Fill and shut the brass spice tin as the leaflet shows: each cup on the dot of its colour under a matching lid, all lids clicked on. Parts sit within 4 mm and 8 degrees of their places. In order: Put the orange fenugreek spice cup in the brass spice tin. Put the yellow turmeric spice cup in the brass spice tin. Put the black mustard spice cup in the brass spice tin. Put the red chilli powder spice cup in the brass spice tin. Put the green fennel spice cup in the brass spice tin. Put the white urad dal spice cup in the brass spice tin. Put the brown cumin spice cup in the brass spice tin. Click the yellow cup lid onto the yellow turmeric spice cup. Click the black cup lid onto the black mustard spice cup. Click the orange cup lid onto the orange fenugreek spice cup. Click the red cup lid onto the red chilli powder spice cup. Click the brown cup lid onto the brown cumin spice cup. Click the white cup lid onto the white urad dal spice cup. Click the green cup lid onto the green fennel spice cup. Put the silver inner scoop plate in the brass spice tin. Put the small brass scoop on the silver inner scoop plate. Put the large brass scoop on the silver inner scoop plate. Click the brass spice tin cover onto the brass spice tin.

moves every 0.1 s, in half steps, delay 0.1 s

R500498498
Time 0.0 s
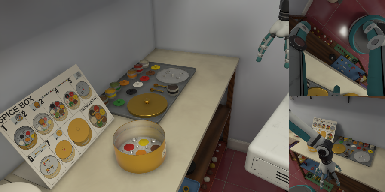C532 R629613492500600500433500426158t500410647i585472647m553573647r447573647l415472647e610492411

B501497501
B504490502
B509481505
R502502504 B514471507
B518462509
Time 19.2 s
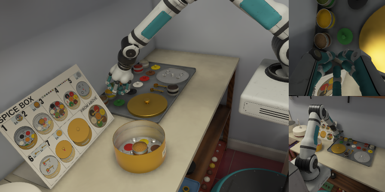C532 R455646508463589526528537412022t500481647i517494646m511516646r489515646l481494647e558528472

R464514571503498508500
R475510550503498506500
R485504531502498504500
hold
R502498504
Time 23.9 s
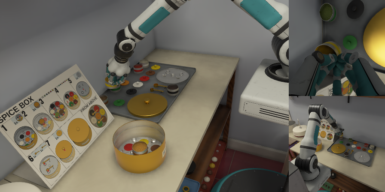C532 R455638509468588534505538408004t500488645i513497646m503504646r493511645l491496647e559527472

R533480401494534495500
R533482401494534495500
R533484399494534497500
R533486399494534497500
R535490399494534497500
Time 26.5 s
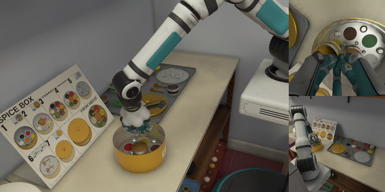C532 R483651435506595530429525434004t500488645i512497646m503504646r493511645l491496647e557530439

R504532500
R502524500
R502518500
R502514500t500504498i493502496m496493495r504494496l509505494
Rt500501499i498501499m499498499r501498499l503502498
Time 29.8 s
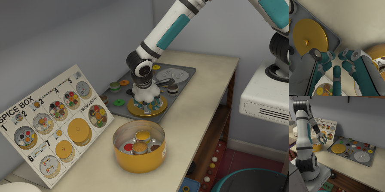C532 R494644466508593537428531438022t500481647i518494646m511516646r489515646l482494647e566519450

R540508601508502499500
R540508601506502499500
R538508601506502499500
R537508603508502499500
R537508603508502499500
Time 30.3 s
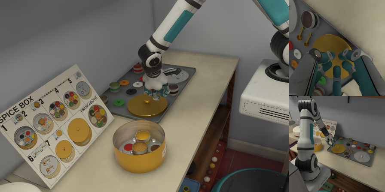C532 R504647494509590542428536440022t500481647i518494646m511516646r489515646l482494647e569517461

R538508601508502499500
R534508594508500501500
R531508584506500501500
R524504561506500499500
R516502536
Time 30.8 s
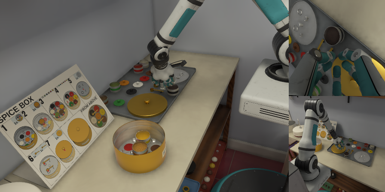C532 R513649520510587547428539443022t500481647i518494646m511516646r489515646l482494647e571517471

R508500515
R504498504
hold
hold
R510508503
R520520504
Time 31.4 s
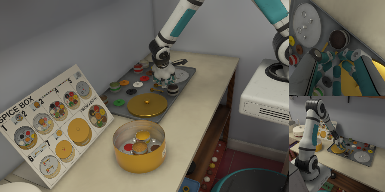C532 R514650523511587549428540444022t500481647i518494646m511516646r489515646l482494647e571517473

R533536508
R539546510
R529546507
R516538504
R508528501
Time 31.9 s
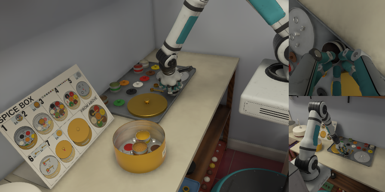C532 R521661525511587549428540444022t500481647i518494646m511516646r489515646l482494647e568520476

R504520500
R502510500
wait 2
Rt500502500i499500500m499499500r501499500l503501499
Rt500505500i496501500m497496500r503496500l506502499
hold
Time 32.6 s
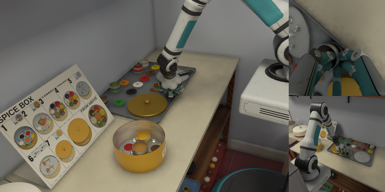C532 R522665525511587549428540444021t500481647i518494646m511515646r489515646l482494647e565523477

Rt500505500i496501500m497496500r503496500l505502500
Rt500505500i500500499m497496500r500500499l505502500
Rt500506500m497496500r499500499l506502500
Rt500506499m497496500l507503499
Rt500501499i500499500m497495500l508503499
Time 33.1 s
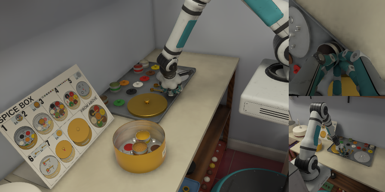C532 R522664525510587549428540444011t500488648i517495647m507510647r491514647l487495648e565523477

Rm496495501l509504500
Rt500504498i497500499m498497499r501498499l509503499
Rt500509496i493502496m495494494r504494496l510504492
Ri492502496m495493492r505493496l511505490
Rm496494494r504495497
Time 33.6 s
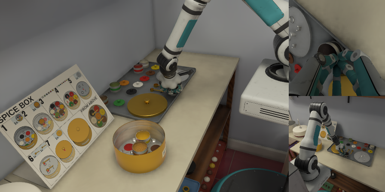C532 R521663525510586549428541444007t500489648i517495646m505507648r491512646l490496651e565522477

R504504500t500508496i493501497m496495496r504494497
R504502502t500509495i492502496m496494496r505494496l512505492
R504500502t500510495i491502495m495493495r505493496l513505491
hold
hold
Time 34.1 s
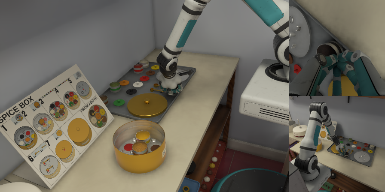C532 R521664525510587549428540444005t500490647i516497645m504505645r492512645l490496648e565522477

R504492500t500507497i495500498m496495497r502494498l510503494
R504480500t500507496i494500498m496494496r503493497l511503494
R502460500t500506497i495499498m497495496r502495497l510503494
R502440500r502495497
R501424494500498500500m496494496
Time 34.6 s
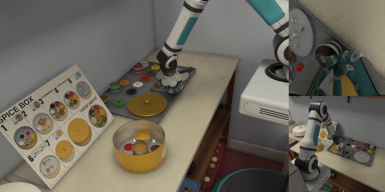C532 R522659525511587549428540444004t500491647i515497645m504506646r493512646l490497648e568520476

R498418486500492500500t500507496i494500497r503494496l511503493
R489430471498482500500t500508496i493500497m495493495r504493496l512503493
R483450454498472500500t500508495i492500496m495492494r504492495l513503492
R480468446498466500500
R480480444496464500500
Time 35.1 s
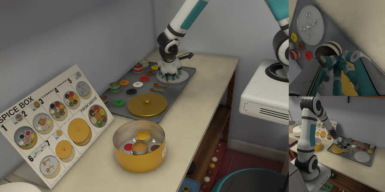C532 R519641518504587549436540434004t500491647i514497645m504506645r493512645l490498647e581510469

R482486444496464500500
R482488444496464502500
R480488444496464502500
R480488444496464500500
R480486444496466498500
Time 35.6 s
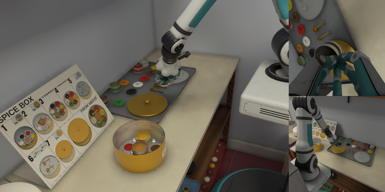C532 R512637502487589545462537415004t500491647i514497645m504506645r493512645l490497647e588506463

R480486444496466498500
R480488446496464500500
R480488446496464500500
R480488446498464500500
R478488443498464500500
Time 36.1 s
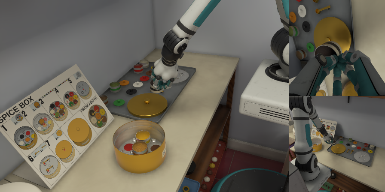C532 R506634486475590536494535407004t500491647i514497645m504506645r493512645l490497647e592505459

R480490444496464498500
R478492445496464498500
R477494447496464498500
R478494445498464498500
R478494445498466498500
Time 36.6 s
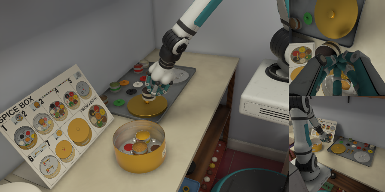C532 R499632470467591523527533409004t500491647i514497645m504506645r493512645l490497647e593504457

R476496445498464498500
R475498447498464498500
R476500445498464498500
R478502445498464498500
R475500447498464498500
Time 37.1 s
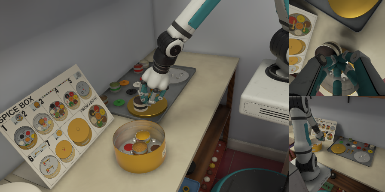C532 R491632455464593511556531423004t500491647i514497645m504506645r493512645l490497647e590506455

R475502447498464498500
R473504447498464498500
R474504445498464498500
R473504447500464498500
R475506447500464498500
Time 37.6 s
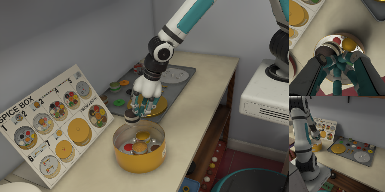C532 R484634439465594498580528447004t500491647i514497645m504506645r493512645l490497647e583509452

R475506449498466496500
R480504460500474498500
R489502473500482500500
R497500488
hold
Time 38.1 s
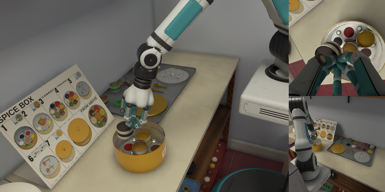C532 R477636427470595489592526471004t500491647i514497645m504506645r493512645l490497647e575513449

hold
hold
hold
R502506500498500500500
R500520500498500498500
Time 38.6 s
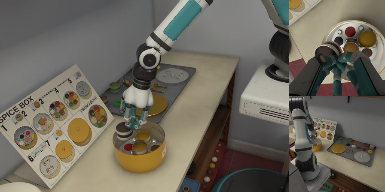C532 R477636426469595489592526471004t500491647i514497645m504506645r493512645l490497647e575513449

R498540498496500496500t500507496m495491494r503493496
R496554496496498496500
R490556495496500498500
R488552497
R492546497
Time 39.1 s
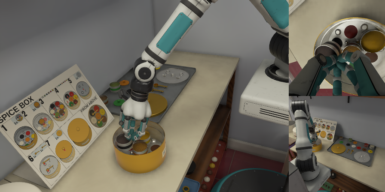C532 R475649425473595486593522471004t500491647i514497645m504505645r493512645l490497647e567519448

R498538498
R502532500
R504526502
R502520500
R502514500t500506497i494501497m496493495r503495497l510503494
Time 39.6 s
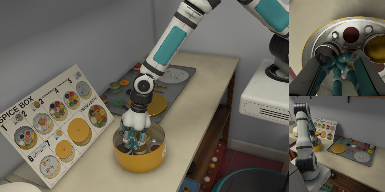C532 R474659425473595486593522471004t500491647i514497645m504505645r493512645l490497647e560525447

R502506500t500502499i498500499m499498498r501498499l503501498
Rt500499500i501500500m500501500r500501500l499500500
Rm501501500
Rt500499500i502499501r499501500
Rm501501500l500500499
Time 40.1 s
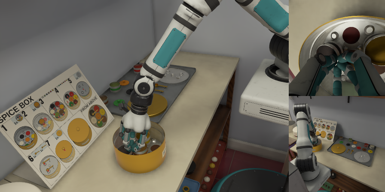C532 R474661425472595486593523471007t500489647i514497644m505507645r492513645l488497648e559526446

Rt500497500i505499501m502502500r498502500l498499499
Rt500493500i509497502m505506501r497504500l494497499
Ri511496503m505506502r497504501
Ri512495503m505507502r497502501
Ri507497502m505507503r499500501l498499500
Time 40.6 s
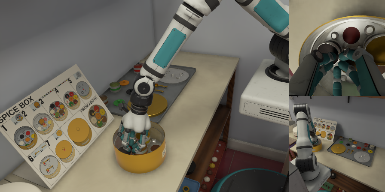C532 R474661425472595486593523471015t500484647i519495645m506509644r490516645l485496647e559526446

Ri500500501m506508504
Ri496501500m507509504r501498501
Ri495501500m507509504r501498500
Ri495501500m507510505
R504500500i496501500
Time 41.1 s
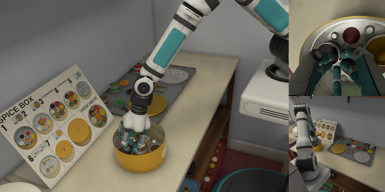C532 R474661425472595486593522471021t500482647i522493647m511515646r489515647l483495647e559526446

R504486500i497501500m499499500
R506470503t500499500l499499500
R512448505
R517432508
R519426514500502500500m499499499
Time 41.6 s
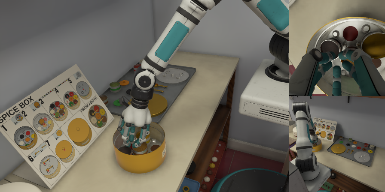C532 R476653425472595486593523471022t500481647i519494647m512516647r489515646l482494647e563522447

R519432528500504500500
R514456554500508502500
R510480577500514502500
R506494593500518502500
R505500601500520504500
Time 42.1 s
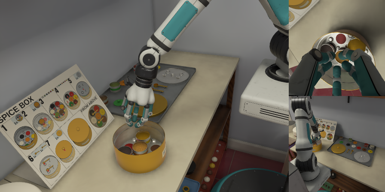C532 R479641439470595488590524463022t500481647i519494647m511515647r489515646l482494647e573514453

R505504603502520504500
R505506603502520504500
R505504603502520504500
R505504603502520504500
R505504603502520504500
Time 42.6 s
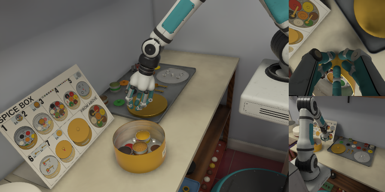C532 R479643468465593494580527447022t500481647i519494647m511515647r489515646l482494647e575513462

R505504603502522504500
R505504603502522504500
R505504603502520504500
R505504603502520504500
R505504603504520504500
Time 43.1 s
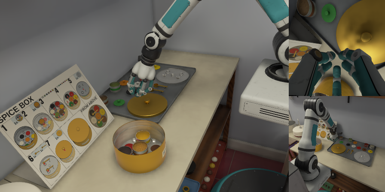C532 R480644497461592502567530432022t500481647i519494647m511515647r489515646l482494647e574515472

R505504603504520504500
R505504603502520504500
R505504603502522502500
R505504603504522504500
R505504603504520504500
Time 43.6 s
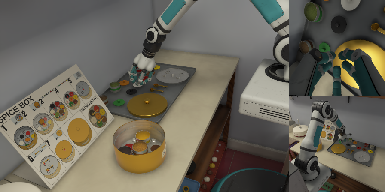C532 R480646526459591511552533421022t500481647i519494647m511515647r489515646l482494647e572519483

R505504603504520504500
R505504603504520502500
R505504603504520502500
R505502603504522504500
R505502603504522504500
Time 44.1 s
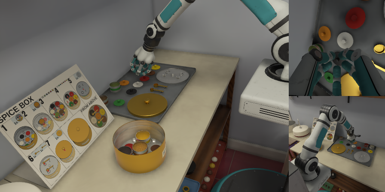C532 R481648555460589521535536413022t500481647i519494647m511515647r489515646l482494647e570526494

R503504603504520504500
R503504601504520502500
R504504593504518502500
R503502581504516502500
R504500559504512502500
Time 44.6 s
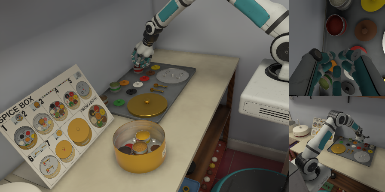C532 R481649582462587530517539410022t500481647i519494647m511515647r489515646l482494647e568536505

R504498537504508502500
R502498514
hold
hold
hold
